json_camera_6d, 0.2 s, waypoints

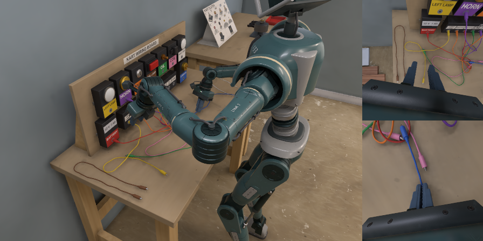R 95 -60 1532, -26 90 36, -67 -44 60, 3. L -165 -1 1033, -36 50 79, 69 -43 58, 28. Base. Camera 882, -1 -81 -59
{"right": {"position": [0.095, -0.060, 1.532], "rotation": [-0.691, 0.091, -0.717, -0.675, -0.436, 0.596], "gripper": 0.003}, "left": {"position": [-0.165, -0.001, 1.033], "rotation": [-0.634, -0.749, 0.192, 0.687, -0.431, 0.585], "gripper": 0.028}, "base": [0.000, 0.000, 0.000]}

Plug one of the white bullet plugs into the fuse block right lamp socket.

{"right": {"position": [0.128, -0.079, 1.543], "rotation": [-0.729, 0.065, -0.682, -0.628, -0.459, 0.628], "gripper": 0.000}, "left": {"position": [-0.165, -0.001, 1.033], "rotation": [-0.634, -0.749, 0.192, 0.687, -0.431, 0.585], "gripper": 0.028}, "base": [0.000, 0.000, 0.000]}
